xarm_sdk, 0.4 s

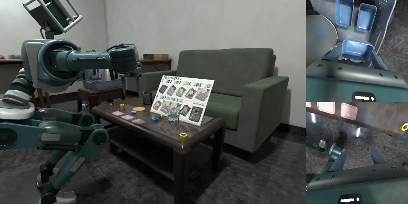R 359 -239 635, 1 0 -100, 63 -78 0, 70. L 408 667 631, 0 0 -100, -97 -25 0, 82. Base. Camera -48 -1065 817, 53 80 -26, 83 -55 -1
right.set_servo_cartesian([358.8, -238.7, 635.3, 179.8, -0.2, 39.2])
right.set_gripper_position(540)
left.set_servo_cartesian([407.6, 667.4, 631.3, -180.0, 0.1, -75.6])
left.set_gripper_position(635)
base.move(0.0, 0.0, 0.0)

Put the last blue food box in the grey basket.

left.set_servo_cartesian([406.6, 667.1, 588.5, -180.0, 0.1, -75.6])
left.set_gripper_position(617)
base.move(0.0, -0.1, 0.0)
